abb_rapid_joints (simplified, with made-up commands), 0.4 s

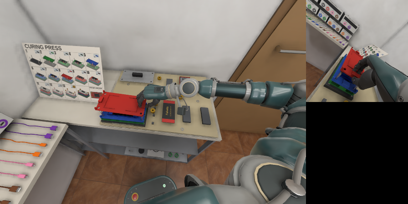R joints 72 72 -92 123 113 -18 -44, 443 -79 118, 19 41 -89, 37 81 45, 12, tips 15 33 124, 24 60 126, 6 60 126, -10 43 56, -22 42 51. Torso joints 613. Base. Head -17 53. Camera 123 -26 575, 57 -17 -80, -29 -96 0
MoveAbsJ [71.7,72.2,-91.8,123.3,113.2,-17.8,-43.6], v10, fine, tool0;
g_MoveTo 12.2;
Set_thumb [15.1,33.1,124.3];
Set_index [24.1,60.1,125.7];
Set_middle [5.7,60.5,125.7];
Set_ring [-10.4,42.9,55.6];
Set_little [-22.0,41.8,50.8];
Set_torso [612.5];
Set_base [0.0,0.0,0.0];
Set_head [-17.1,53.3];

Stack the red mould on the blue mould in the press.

MoveAbsJ [69.9,71.9,-91.5,122.9,114.0,-16.8,-45.6], v30, fine, tool0;
g_MoveTo 0.1;
Set_thumb [17.1,50.4,119.0];
Set_index [22.2,49.2,121.7];
Set_middle [5.3,49.6,120.5];
Set_ring [-10.7,42.4,55.9];
Set_little [-21.6,41.8,50.9];
Set_head [-17.0,53.3];
